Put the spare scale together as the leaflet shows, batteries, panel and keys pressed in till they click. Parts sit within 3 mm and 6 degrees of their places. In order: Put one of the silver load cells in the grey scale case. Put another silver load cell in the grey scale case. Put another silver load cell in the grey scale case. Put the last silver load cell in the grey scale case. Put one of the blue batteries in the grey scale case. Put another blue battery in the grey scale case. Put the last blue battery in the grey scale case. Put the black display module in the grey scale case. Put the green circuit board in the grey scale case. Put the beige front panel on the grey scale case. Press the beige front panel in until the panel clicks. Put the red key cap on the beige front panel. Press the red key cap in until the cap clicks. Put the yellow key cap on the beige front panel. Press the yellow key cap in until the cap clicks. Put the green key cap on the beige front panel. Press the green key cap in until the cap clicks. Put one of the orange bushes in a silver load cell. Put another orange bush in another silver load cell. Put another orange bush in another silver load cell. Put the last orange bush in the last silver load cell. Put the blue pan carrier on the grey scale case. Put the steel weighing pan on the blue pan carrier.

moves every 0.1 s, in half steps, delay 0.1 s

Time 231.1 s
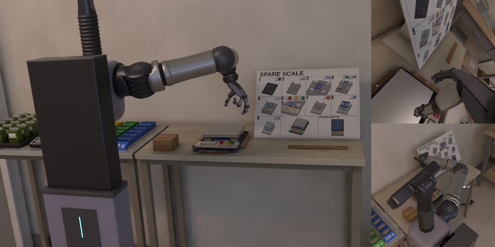C515 R545605691466592521580540455070t513498605i519580605m505580605r492534556e527545618

R558508472515510531500
R539506482510506519500
R519504490506504510500
R506500497
hold
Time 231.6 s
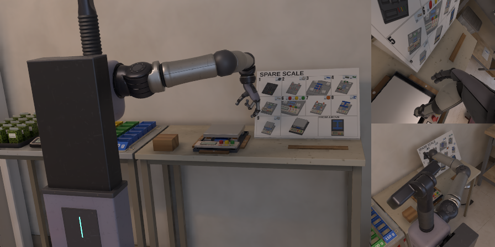C515 R554606687453583531570556455070t513498605i519580605m505580605r492534556e528548614

hold
hold
R485496519496506495500
R474500536493514492500
R468528546491518488500
R471560541491520488500
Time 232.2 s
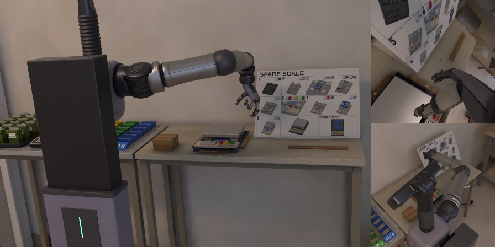C515 R553606689455584531569555453070t513498605i519580605m505580605r492534556e528547616

R480576528494516490500
R487572516495512493500
R493548505
hold
hold
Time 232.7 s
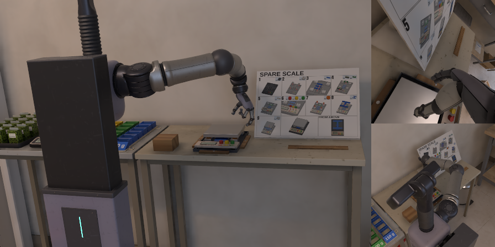C515 R550618694463588531567548443070t513498605i519580605m505580605r492534556e527548624

R498500499
hold
hold
R489514508
R482530513
R476532515
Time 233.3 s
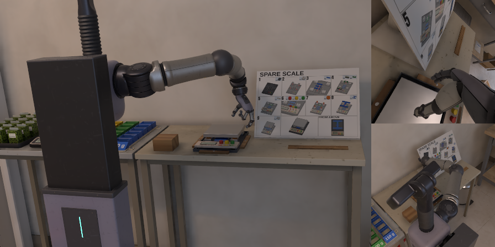C515 R550619695463588531567548443070t513498605i519580605m505580605r492534556e527549625

R477524513
R476512510
R478504507
R482500504
R490498501
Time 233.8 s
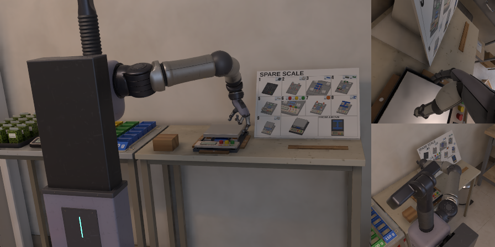C515 R546624697463588531567548443070t513498605i519580605m505580605r492534556e526550628

R499494497
R510488494
R520472488
R526452482
R521432482502496501500
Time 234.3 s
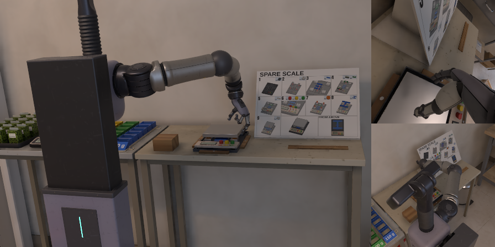C515 R546623697464588531567548443070t513498605i519580605m505581605r492534556e526549627

R515418481503494504500
R516416475505486507500
R524424463508482511500
R530450457509480512500
R530476457508484511500
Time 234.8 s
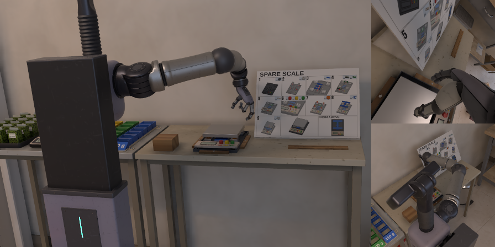C515 R550609692459586531568551448070t513498605i519580605m505581605r492534556e527546620

R521494470505488507500
hold
hold
hold
R498498499
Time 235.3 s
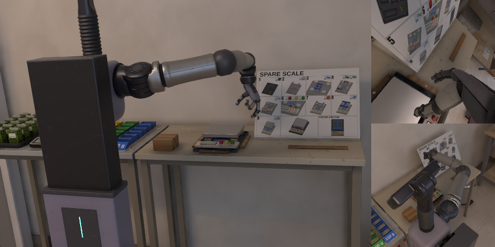C515 R554606687452582530569557455070t513498605i519580605m505581605r492534556e528547614

hold
hold
hold
hold
hold
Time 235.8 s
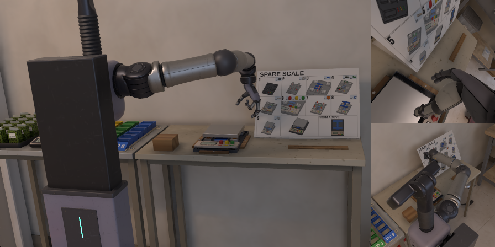C515 R554606687452582530569557455070t513498605i519580605m505581605r492534556e528547614

hold
hold
